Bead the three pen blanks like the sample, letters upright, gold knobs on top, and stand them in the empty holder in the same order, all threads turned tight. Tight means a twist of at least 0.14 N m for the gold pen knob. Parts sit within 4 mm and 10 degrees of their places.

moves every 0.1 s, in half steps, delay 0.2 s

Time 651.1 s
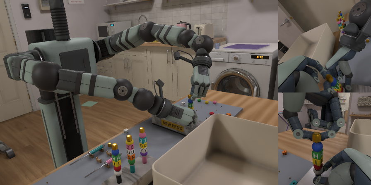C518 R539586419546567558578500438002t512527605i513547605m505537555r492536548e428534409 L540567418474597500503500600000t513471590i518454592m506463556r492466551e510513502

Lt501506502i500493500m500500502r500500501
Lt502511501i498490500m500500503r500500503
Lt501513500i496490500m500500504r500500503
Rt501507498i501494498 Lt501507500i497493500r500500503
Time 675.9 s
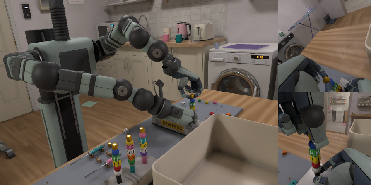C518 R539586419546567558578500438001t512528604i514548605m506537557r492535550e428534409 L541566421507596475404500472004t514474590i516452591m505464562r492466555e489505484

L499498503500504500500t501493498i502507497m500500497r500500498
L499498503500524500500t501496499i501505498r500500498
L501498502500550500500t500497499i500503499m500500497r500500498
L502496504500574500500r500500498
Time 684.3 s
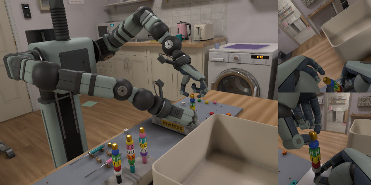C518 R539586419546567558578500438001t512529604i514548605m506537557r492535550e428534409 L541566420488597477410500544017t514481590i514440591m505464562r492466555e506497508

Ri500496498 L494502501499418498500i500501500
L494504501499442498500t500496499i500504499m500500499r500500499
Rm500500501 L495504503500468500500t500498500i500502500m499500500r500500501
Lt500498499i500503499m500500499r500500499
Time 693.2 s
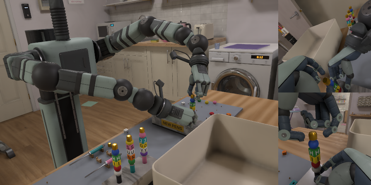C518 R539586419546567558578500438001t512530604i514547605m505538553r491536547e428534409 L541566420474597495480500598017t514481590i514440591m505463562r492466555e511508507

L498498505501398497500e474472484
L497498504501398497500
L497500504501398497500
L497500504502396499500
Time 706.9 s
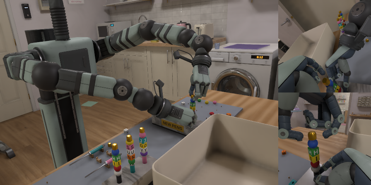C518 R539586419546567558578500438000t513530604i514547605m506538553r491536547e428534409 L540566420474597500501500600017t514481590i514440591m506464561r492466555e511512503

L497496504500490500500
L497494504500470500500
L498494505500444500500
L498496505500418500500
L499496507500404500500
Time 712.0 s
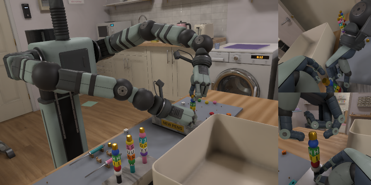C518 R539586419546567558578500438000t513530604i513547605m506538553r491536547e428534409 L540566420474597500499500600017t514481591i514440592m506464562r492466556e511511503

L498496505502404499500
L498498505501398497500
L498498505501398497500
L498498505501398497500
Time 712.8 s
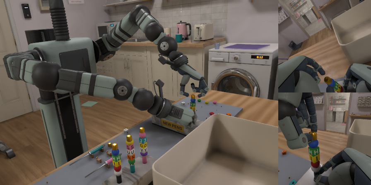C518 R539586419546567558578500438000t513530604i513547605m506538553r491536547e428534409 L541565421493596475403500526017t514481591i514440592m506464562r492466556e501496501

L495504503500454500500t501495499i501505498m500500499r500500498
L495500503500480500500t500499500i500501500m500500501r500501500
Lt500499500i500502500m499500500r500500499
Lt500496499i500505499m500500498r500500499
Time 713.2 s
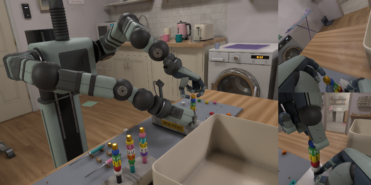C518 R539586419546567558578500438000t513530604i513547605m506538553r491536547e428534409 L541566420507597475404500473013t514479590i514443591m506464562r492466555e488504485

Lt500501500i500500501m500500501r500500501
Rt501505499i501496499 Lt500503501i500496501m500500501r500500501
Rt499500500i500499500 Li499494501
Rt500499500i500501500
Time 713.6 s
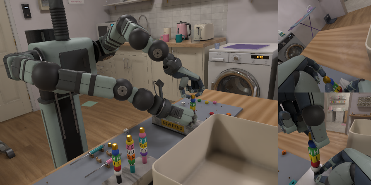C518 R539586419546567558578500438000t513530604i513547605m506538553r491536547e428534409 L541566420507597475404500471008t514476590i515447591m505464561r492466554e487505484

hold
Rt501499500i500501500
Ri500501500
R499498503t501495500i499505500
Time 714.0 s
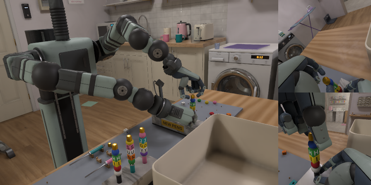C518 R539586419546567558578500438002t512528604i513548606m506538553r491536547e428534409 L541566420507597475404500472015t514480591i514441592m505464562r492466555e487505483

Rt501490500i499511499m500500502r500499504
Rt500488500i499513499m500499506r500498505
Rt500493500i500508500m500499504r500498506
Rt500498500m500499506r500499504
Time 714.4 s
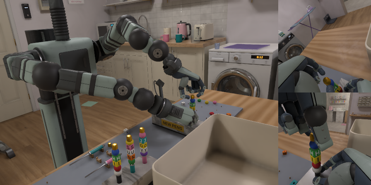C518 R539586419546567558579500438008t513524604i513553605m506538553r492536548e428534409 L541566420507597475404500472015t514480591i514441592m505464562r492466555e487505484

Rm500500505r500499503
Rr500500502
hold
Rr500500501
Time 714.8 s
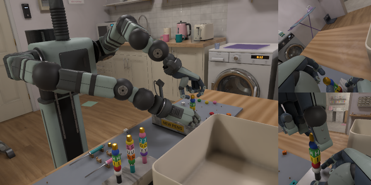C518 R539586419546567558578500438018t513518604i513561605m506537560r492534554e428534409 L541566420507597475404500472015t514480591i514441592m505464562r492466555e487505484

Rm500500501
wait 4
L502500504500526500500
L502498504500554500500
L503496505498576501500e574462584
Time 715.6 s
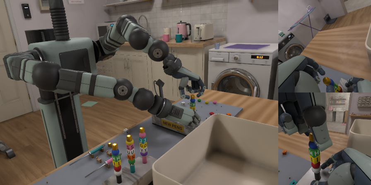C518 R539586419546567558578500438018t513518604i513561605m506537562r492534555e428534409 L541566420507597475404500474015t514480591i514441592m505464562r492466555e487505483

L501496502498588501500
L500496500498594501500
L500498500498596501500
L499498498499598503500
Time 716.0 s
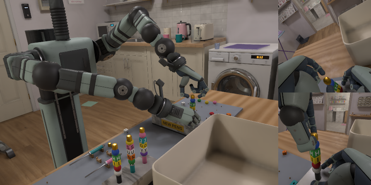C518 R539586419546567558578500438018t513518604i513561605m506537562r492534555e428534409 L541566420492597476405500530015t514480591i514441592m505464562r492466555e500497500

L499500498499596503500
L499498498498596501500
L497500499498594501500
L497500499498584501500
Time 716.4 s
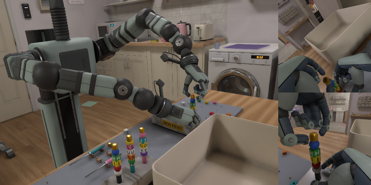C518 R539586419546567558578500438018t513518604i513561605m506537562r492534555e428534409 L541566420478597486447500585015t514480591i514441592m505464562r492466555e509499511

L497502499498566501500
L496500500500538500500
L495500503
hold
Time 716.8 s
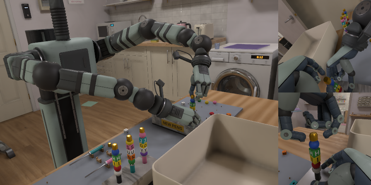C518 R539586419546567558578500438018t513518604i513561605m506537562r492534555e428534409 L541567420474597500499500600015t514480591i514441592m505464562r492466555e511511504

hold
hold
hold
L496498500
hold
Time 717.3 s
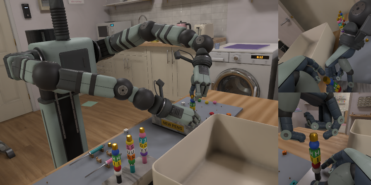C518 R539586419546567558578500438018t513518604i513561605m506537562r492534555e428534409 L541567420474597500502500600015t514480591i514441592m505464562r492466555e511513503

hold
hold
R487496491 L496498502499484498500t500499500i500501500
R479492479 L497498504499466498500t500496499i500503499m500500499r500500499
R479488475 L495498504500450500500t500498500i500501500m500499500r500499500
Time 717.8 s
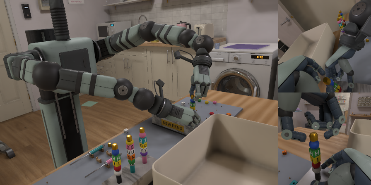C518 R539586419546567558578500438018t513518604i513561605m506537562r492534555e428534409 L541566420474596500502500600015t514480591i514441592m505464562r492466555e511513503

R484490481 L495498503500442500500t500498499i500502499r500499500
R491494491 L497498504502438499500t501496498i501505498m500500498r500500499
L497498504502438499500t501492497i502508497m500500497r500500497
L496500502499438498500t500501500i500500501m500500501r500501500e490484498
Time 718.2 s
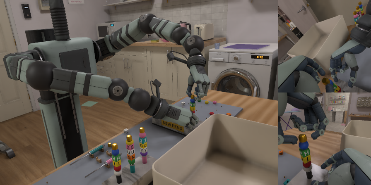C518 R536584415546567558578500438018t513518604i513561605m506537562r492534555e425533406 L540566420475596492469500595012t514478591i514442591m505463562r492466555e511504509

L496500502499438498500i499497502m500500502
L496498502502438499500t499505502m500500502
L496498500502438499500r500500501
R497498499 L496498500500436500500
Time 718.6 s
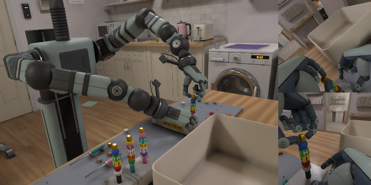C518 R535584414546567558578500438018t513518604i513561605m506537562r492534555e424533406 L541567420481596481430500571008t515475589i515445591m505463562r492466554e509499511

L496498500500436500500
L496498500502438499500
L494500501501438497500
L496500500499438498500
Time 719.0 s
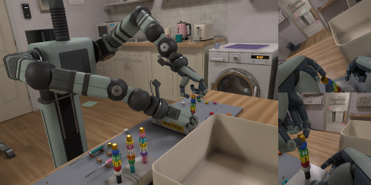C518 R535584414546567558578500438018t513518604i513561605m506537562r492534555e424533406 L540566419491596475405499532012t514477590i514443592m505463562r492466555e502497502

L496500502500440500500
L496498502502452499500
L496498502502468499500
L497498504500482500500
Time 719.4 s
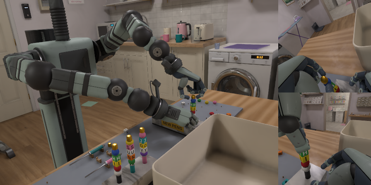C518 R535584414546567558578500438018t513518604i513561605m506537562r492534555e425533406 L540567419503596474401500487012t514477590i514443592m505463562r492466555e491502488

hold
hold
hold
L499500503
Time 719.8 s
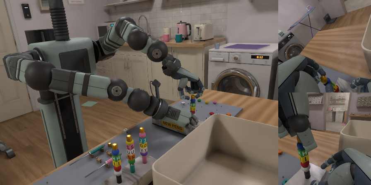C518 R535584414546567558578500438018t513518604i513561605m506537562r492534555e424533406 L540566419507597475404500471012t514477590i514443592m505463562r492466555e486507482

hold
R503502510
R511506523
R517508532
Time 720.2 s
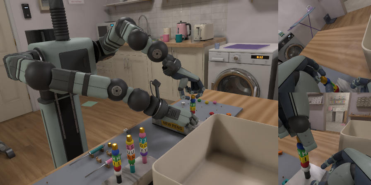C518 R535584414546567558578500438018t513518604i513561605m506537562r492534555e424533406 L540567419507597475404500471012t514477590i514443592m505463562r492466555e486507482

R517506530
R509502518
R502500508
hold
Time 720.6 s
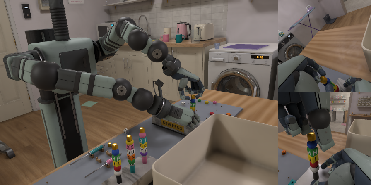C518 R538586419546567558578500438018t513518604i513561605m506537562r492534555e428534409 L540567419507597475404500472012t514477590i514443592m505463562r492466555e486507482

Rt500501500i500498500
R499498503t500504500i500495500
Ri500495500
Rt500504500i500495500
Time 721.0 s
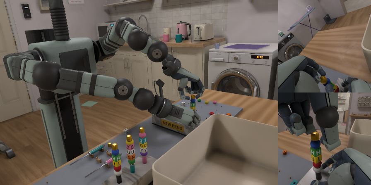C518 R539586420546567558578500438017t513518604i513560605m506537562r492534555e428534409 L540566419507597475404500472012t514477590i514443592m505463562r492466555e486507482

Rt500504500i500495500
Ri500494500
Rt499503500i500494500
Rt500503500i501494500
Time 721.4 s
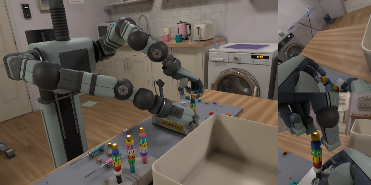C518 R539586420546567558578500438009t513523604i513554606m506537562r492534555e428534410 L540566419507597475404500472012t514477590i514443592m505463562r492466555e486507482

Rt500504500i501494500
Rt500504500
Rt500504500i500499499
Rt500502499i501494498
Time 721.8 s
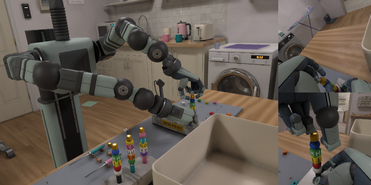C518 R539586420546567558578500438003t513527604i513549606m506537562r492534555e428534410 L540567419507597475404500472012t514477590i514443592m505463562r492466555e486507482

Rt501506498i502490497m500500498r500500498
Rt501509497i502487496m500500497
Rr500500497
Rt501510497m500500497
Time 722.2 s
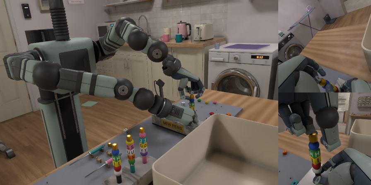C518 R539586420546567558578500438002t513527604i514547606m506537562r492534555e428534410 L540567419507597475404500472012t514477590i514443592m505463562r492466555e486507482

Rm500500497r500500498
Rr500500498
Ri502488496m500500497r500500498
Rt501507498i502491497m500500498
Rt500502499i500497499m500500501r500500501
R498498505t500499500i499500500
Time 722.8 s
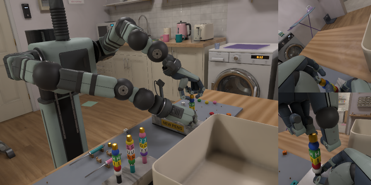C518 R539586420546567558578500438001t513528604i513547606m506537557r492534551e428534410 L540567419507597475404500472012t514477590i514443592m505463562r492466555e486507482

R500498504i499501500
Rt500499500
Rt500499500i500501499
Rt500497500i500503499
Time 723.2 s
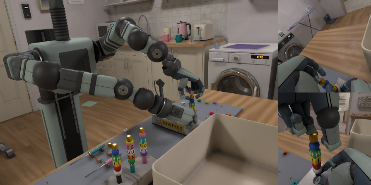C518 R539586420546567558578500438004t512527604i513549606m506537558r492534552e428534410 L540566419507597475404500472012t514477590i514443592m505463562r492466555e486507482

Rt501504499i501493498m500499504r500500503
Rt501509498i502488497m500499502r500500501
Rt501511497i502486496m500500498r500501498
R497498504t501507499i502491498m500500497r500500498
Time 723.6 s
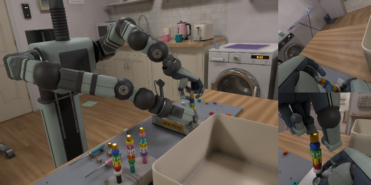C518 R539586420546567558578500438005t512525604i513550605m506537559r492534552e429534410 L540567419507597475404500472012t514477590i514443592m505463562r492466555e486507482

Rr500500498
Rm500500497r500500498
Ri501490496
Rr500501498
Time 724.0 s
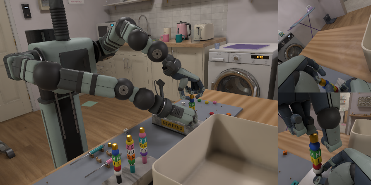C518 R539586420546567558578500438002t512527604i514547606m506536557r492534551e428534410 L540567419507597475404500472012t514477590i514443592m505463562r492466555e486507482

Rt501508498i501489496m500501498r500501498
Rt501509497i502488496
Rr500501498
Rm500500499 L501500511
L503500521
